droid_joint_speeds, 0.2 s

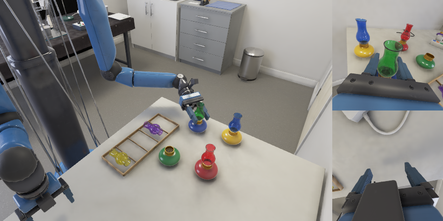R joints 7 -1 114 0 -113 -7, 415 -259 54, 0 0 -100, 0 -100 0, 94. L joints 40 -3 89 75 -67 93, 529 333 72, 86 -44 -26, -45 -89 0, 46. Torso joints 686. Base. Camera 839 -258 654, -50 59 -64, 76 65 0

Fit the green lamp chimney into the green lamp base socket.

[0.00, 0.00, 0.00, 0.00, 0.00, 0.00, 0.00, 0.00, 0.00, 0.01, 0.00, 0.00, 0.01, 0.61, 0.000, 0.000, 0.000, 0.00]
